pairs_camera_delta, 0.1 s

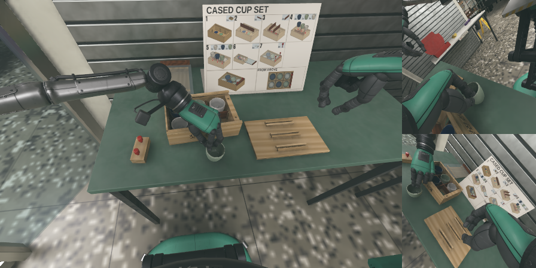R 291 -64 366, -2 59 81, -51 -70 50, 13, tips 15 33 124, 24 61 125, 6 61 126, -10 40 66, -21 39 59. L 22 31 474, 19 65 73, -90 -19 40, 0, tips 13 -39 124, 23 -51 126, 6 -53 125, -10 -41 59, -21 -38 54. Base. Camera 1256, 2 -59 -81

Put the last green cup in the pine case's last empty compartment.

R: position x=+0 y=+0 z=+0 thumb thumb_x=+0 thumb_y=+0 thumb_z=+0 middle middle_x=+0 middle_y=+0 middle_z=+0 ring ring_x=+0 ring_y=+0 ring_z=+0 little little_x=+0 little_y=-1 little_z=-1 | L: position x=+2 y=-29 z=-38 rotation rx=+0.1 ry=+0.0 rz=-0.1 thumb thumb_x=+4 thumb_y=-23 thumb_z=-10 index index_x=-1 index_y=+6 index_z=-2 middle middle_x=-1 middle_y=+9 middle_z=-4 ring ring_x=+0 ring_y=+0 ring_z=+0 little little_x=+1 little_y=+0 little_z=+0 | base forward=+0 left=+0 turn_left=+0.0
